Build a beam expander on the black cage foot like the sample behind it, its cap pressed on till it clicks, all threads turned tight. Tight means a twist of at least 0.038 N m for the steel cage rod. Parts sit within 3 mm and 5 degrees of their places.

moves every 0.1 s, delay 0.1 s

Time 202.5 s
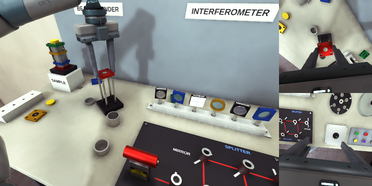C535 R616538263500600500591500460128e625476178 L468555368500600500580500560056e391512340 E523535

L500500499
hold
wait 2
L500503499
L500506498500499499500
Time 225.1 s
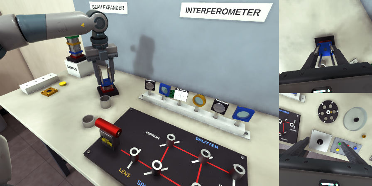C535 R616537263500600500591500460128e625476178 L461580395498600505590500543056e392518343 E523535

L500502499
hold
hold
hold
L500500499500500500510
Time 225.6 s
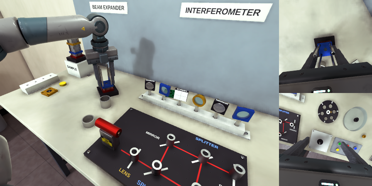C535 R616537263500600500591500460128e625476178 L460583395498600505590500543056e392519343 E523535

L500500499500500500509
hold
hold
L499496499
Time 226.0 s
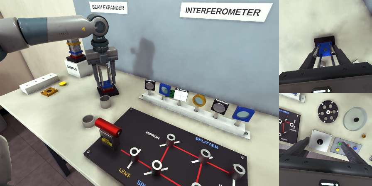C535 R616537263500600500591500460128e625476178 L461583395498600505590500543065e392519343 E523535

L499485499
L499470499
L500452499
L500438498e512473496
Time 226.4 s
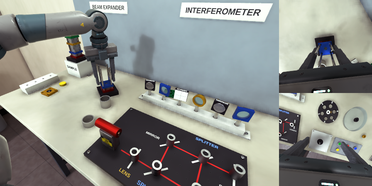C535 R616537263500600500591500460128e625476178 L460579395498600505590500543065e392518343 E523535

L500430497e514469494
L501429492e514468493
L503443475499499500500e506475490
L506462456498498499493e495483488
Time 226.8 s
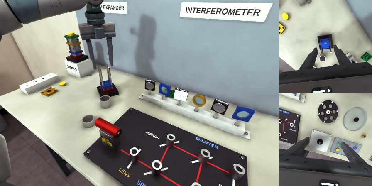C535 R616537263500600500591500460128e625476178 L461556394498600505590499543065e395509341 E523535

L507488441496497499500e485495487
L507510438496497498500e480504489
L506531448e480513493
L505544461e482519497
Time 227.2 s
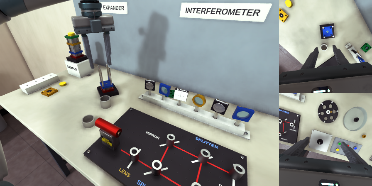C535 R616537263500600500591500460128e625476178 L463551379499600502589500545058e392505337 E523535

L503554476e486523502
L501557487e490524505
L500552494e493522506
L500542497e495518505
